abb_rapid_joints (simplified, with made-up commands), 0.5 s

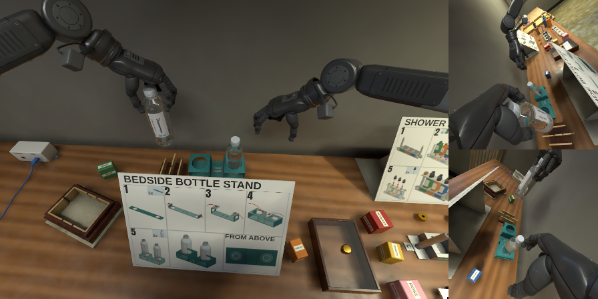R joints 102 49 -110 97 115 -45 -32, 486 -159 249, 0 0 -100, 38 92 0, 84, tips 15 -2 124, 23 96 125, 7 96 125, -10 40 66, -21 39 60. L joints 100 48 -89 89 119 -68 -39, 488 162 350, 0 0 -100, -20 98 0, 47, tips 15 -14 124, 24 -75 125, 6 -76 126, -10 -43 56, -22 -41 51. Torso joints 384. Base. Camera 71 -2 672, 64 -2 -77, -2 -100 0
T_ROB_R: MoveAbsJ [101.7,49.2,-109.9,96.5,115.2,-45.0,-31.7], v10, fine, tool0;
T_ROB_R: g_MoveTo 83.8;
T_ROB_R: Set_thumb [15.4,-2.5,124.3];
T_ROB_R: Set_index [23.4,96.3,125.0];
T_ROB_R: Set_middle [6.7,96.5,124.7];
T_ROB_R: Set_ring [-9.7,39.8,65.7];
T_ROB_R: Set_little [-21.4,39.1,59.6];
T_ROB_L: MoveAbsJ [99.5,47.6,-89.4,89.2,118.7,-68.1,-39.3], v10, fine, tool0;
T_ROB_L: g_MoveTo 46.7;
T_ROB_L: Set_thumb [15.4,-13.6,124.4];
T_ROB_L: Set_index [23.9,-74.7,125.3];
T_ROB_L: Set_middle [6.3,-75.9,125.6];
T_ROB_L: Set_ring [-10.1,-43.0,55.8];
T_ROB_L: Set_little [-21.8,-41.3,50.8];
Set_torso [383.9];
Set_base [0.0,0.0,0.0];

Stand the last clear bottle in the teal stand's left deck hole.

T_ROB_R: MoveAbsJ [101.8,49.3,-109.8,96.6,115.2,-45.1,-31.6], v10, fine, tool0;
T_ROB_R: g_MoveTo 84.0;
T_ROB_R: Set_thumb [15.4,-2.4,124.3];
T_ROB_R: Set_index [23.9,95.7,124.9];
T_ROB_R: Set_middle [6.7,96.7,124.7];
T_ROB_R: Set_ring [-9.8,40.5,65.1];
T_ROB_R: Set_little [-20.9,39.1,59.0];
T_ROB_L: MoveAbsJ [90.0,37.8,-95.0,83.6,113.3,-54.7,-40.3], v300, fine, tool0;
T_ROB_L: g_MoveTo 31.9;
T_ROB_L: Set_thumb [16.5,-33.1,121.4];
T_ROB_L: Set_index [22.6,-64.2,123.5];
T_ROB_L: Set_middle [6.1,-65.9,123.2];
T_ROB_L: Set_ring [-10.4,-42.4,56.0];
T_ROB_L: Set_little [-21.4,-41.3,50.8];
Set_torso [382.5];
